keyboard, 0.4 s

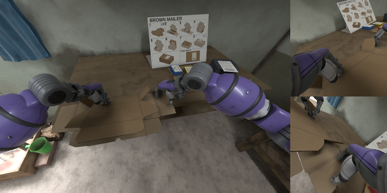R 91 408 352, 0 100 1, -65 -1 76, 58, tips 15 10 125, 21 83 125, 4 83 126, -12 84 122. L -179 383 316, 31 95 1, -3 2 -100, 0, tips 17 -44 116, 26 -51 126, 6 -35 116, -12 -49 119. Base. Camera 1245, 0 74 68, 100 0 0

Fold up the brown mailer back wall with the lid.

L> f4 s1
